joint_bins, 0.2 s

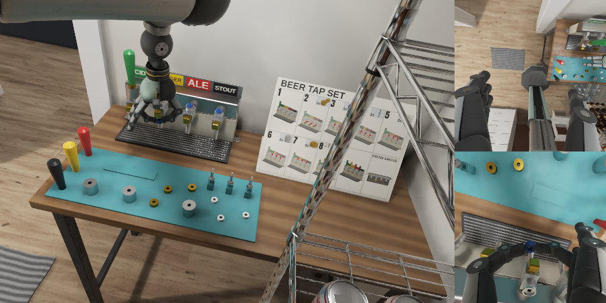R joints 81 41 -105 79 -68 -3 18, 568 -297 133, -1 0 -100, -36 93 0, 12, tips 0 -16 129, 23 80 145, 0 14 130, -23 82 144. L joints 143 19 -128 93 -71 48 -115, 537 144 543, 0 0 -100, 0 -100 0, 126, tips 0 76 145, 23 -74 147, 0 -74 147, -23 -74 147. Torso joints 899. Base. Camera -111 -552 671, 75 5 -66, 17 -98 12

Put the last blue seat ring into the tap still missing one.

140 121 120 124 126 138 106 0 128 128 128 128 128 128 128 128 128 128 127 128 128 128 128 129 128 127 129 255 128 128 128 128 128 128 128 128 128 128 128 128 129 128 128 128
